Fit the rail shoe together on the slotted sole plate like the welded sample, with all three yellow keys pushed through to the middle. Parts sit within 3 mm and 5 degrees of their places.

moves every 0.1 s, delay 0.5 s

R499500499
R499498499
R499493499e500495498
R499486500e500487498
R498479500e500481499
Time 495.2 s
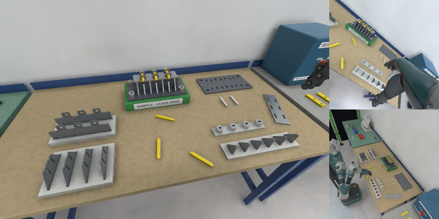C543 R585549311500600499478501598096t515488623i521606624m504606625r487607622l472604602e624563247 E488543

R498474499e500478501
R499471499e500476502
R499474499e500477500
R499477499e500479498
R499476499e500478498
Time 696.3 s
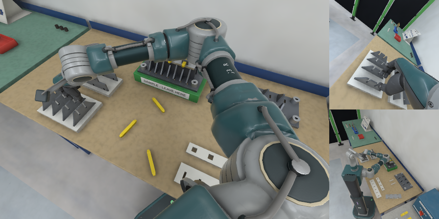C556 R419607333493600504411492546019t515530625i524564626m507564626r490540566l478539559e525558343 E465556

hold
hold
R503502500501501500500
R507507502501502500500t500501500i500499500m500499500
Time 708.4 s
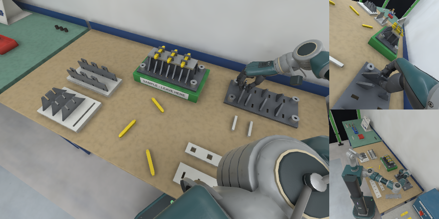C556 R582621361492600503410492543005t514536625i524556625m507556626r490543556l478542551e615561272 E465556

Rm499501500r500499506l501499505
R499498500
R499494499r500500504l500500503
R499489498
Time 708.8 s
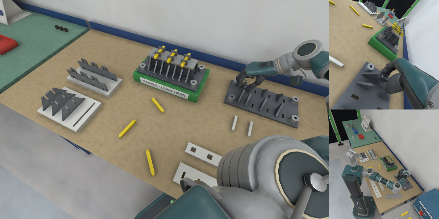C556 R582621361492600503410492543015t514532624i524561625m507562626r490542558l478541552e615561272 E465556

R498480498l500500502
R495473499r500500501
R484469499
R472470497
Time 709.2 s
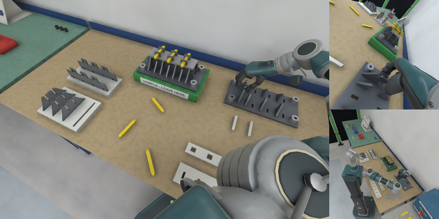C556 R582620361492600503410492543017t515531625i524562625m506563626r490541564l479540557e615561272 E465556

R457476495l501499501
R448482494
R443488494
R442491494e498498513
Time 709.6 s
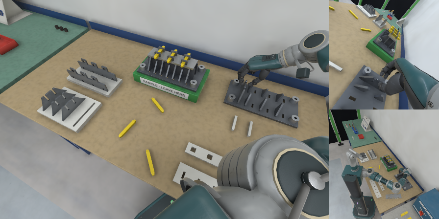C556 R579611361493600503410492543017t515531625i524562625m506563626r490540565l478540559e615559271 E465556

R441493494500500501500
R441493493
R441493493
R441492492
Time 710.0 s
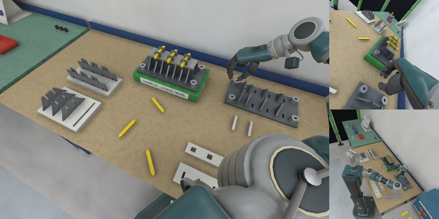C556 R561603359494600503410493543017t515531625i524562625m506563626r490540566l479539560e615555273 E465556

R441493493500500501500
R441495492
R441496492500500502500
R441497492
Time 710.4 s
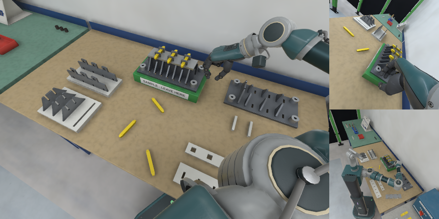C556 R538600356494600502410493543017t515531625i524562625m506563626r490540566l479539560e613554282 E465556

R441497492
R441498492
R441500491
R442501491
